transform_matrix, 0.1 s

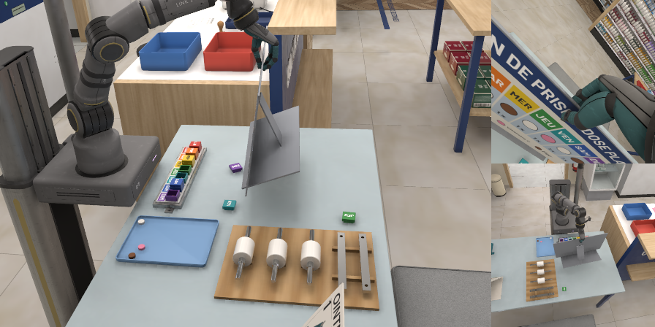R 529 78 1220, -13 0 -99, 99 2 -13, 0, tips 13 32 104, 18 42 105, 5 43 105. Base. Camera 698 -1178 1682, -15 84 -51, 99 15 -5
matrix: -0.016 0.991 -0.134 0.529 1.000 0.016 0.000 0.078 0.002 -0.134 -0.991 1.220; gripper: 0.000; thumb: 0.013 0.032 0.104; index: 0.018 0.042 0.105; middle: 0.005 0.043 0.105
base: 0.000 0.000 0.000

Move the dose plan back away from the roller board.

matrix: -0.016 0.991 -0.136 0.530 1.000 0.016 -0.001 0.078 0.002 -0.136 -0.991 1.221; gripper: 0.001; thumb: 0.018 0.064 0.086; index: 0.015 0.021 0.093; middle: 0.004 0.034 0.099
base: 0.015 0.050 0.000
